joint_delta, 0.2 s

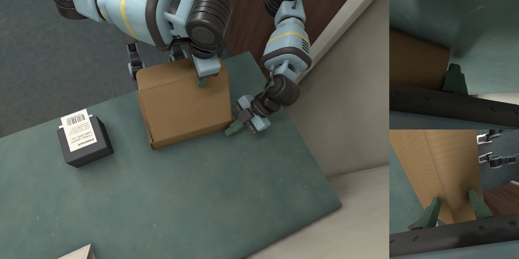R joints 144 -7 -95 46 -63 103 -35, 561 45 207, -13 1 -99, -99 0 13, 57. L joints 120 26 -93 56 -56 60 -60, 697 119 30, 12 -63 -77, 98 20 -1, 0. Torso joints 310. Base. Camera 883 -95 738, -30 14 -94, 31 95 5

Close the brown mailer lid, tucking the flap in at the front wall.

R500503499508498495503499 L499500500499500500499501 B500500500
